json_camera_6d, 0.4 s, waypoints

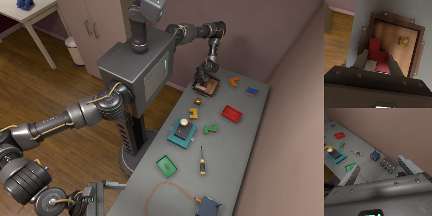R -120 304 596, 84 25 48, 27 57 -78, 110. L 321 -210 1523, 19 22 96, 87 41 -26, 55. Base. Camera 1173, 2 -56 -83
{"right": {"position": [-0.120, 0.304, 0.596], "rotation": [0.468, -0.783, -0.410, 0.269, 0.567, -0.778], "gripper": 0.110}, "left": {"position": [0.321, -0.210, 1.523], "rotation": [0.453, -0.884, 0.110, 0.871, 0.414, -0.265], "gripper": 0.055}, "base": [0.000, 0.000, 0.000]}

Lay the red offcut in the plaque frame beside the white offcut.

{"right": {"position": [-0.120, 0.304, 0.596], "rotation": [0.468, -0.783, -0.410, 0.269, 0.567, -0.778], "gripper": 0.110}, "left": {"position": [0.321, -0.210, 1.523], "rotation": [0.458, -0.883, 0.108, 0.869, 0.418, -0.266], "gripper": 0.070}, "base": [0.001, 0.000, -0.001]}
